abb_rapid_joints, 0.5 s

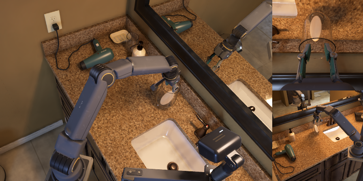R joints 11 45 -42 73 35 54 -14, 591 -339 166, 25 -22 -94, 65 76 0, 39. Camera -133 -196 1103, 57 1 -82, 20 -97 12
MoveAbsJ [10.9,45.5,-41.9,72.7,34.9,53.5,-14.4], vmax, fine, tool0;
g_MoveTo 38.6;

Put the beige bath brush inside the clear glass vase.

MoveAbsJ [8.7,36.6,-45.3,69.0,28.8,64.6,-10.8], vmax, fine, tool0;
g_MoveTo 84.9;
